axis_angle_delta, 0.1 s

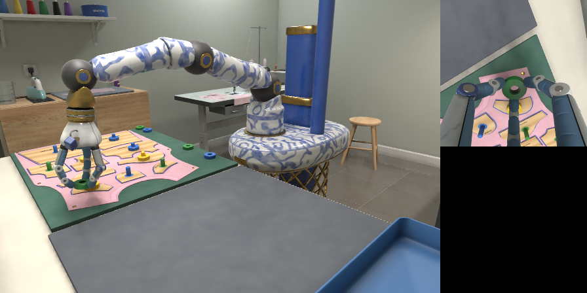R 734 9 81, 13 0 -99, 50 -87 6, 35, tips 0 -24 147, 23 14 146, -22 14 146. Base. Camera 910 747 386, -61 -73 -32, -76 65 -3

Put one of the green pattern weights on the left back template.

position: 1.6 1.2 0.1; rotation: -0.06 -1.00 0.00 2.1; gripper: 2.0; thumb: 0.0 1.4 -0.6; index: -1.5 -0.9 -0.7; middle: 1.7 -1.1 -0.8
base: 0.0 0.0 0.0
